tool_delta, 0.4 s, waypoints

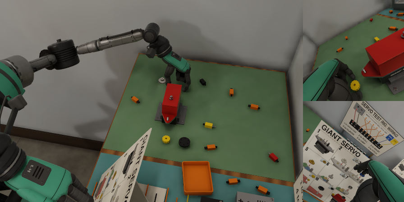R -179 592 300, 0 100 0, 98 0 -22, 96, tips 15 -12 123, 21 106 124, 4 106 125, -13 107 122, -28 104 102. L 86 831 859, -3 98 -21, -98 1 20, 21, tips 16 -22 124, 15 -72 125, 7 -44 68, -10 -42 59, -22 -40 54. Base. Camera 1645, -1 72 69, 100 1 0

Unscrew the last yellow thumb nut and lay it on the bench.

R500500500 L505501486499500500524t498519499i500488500m499500505r500501506l500501504 B500500500
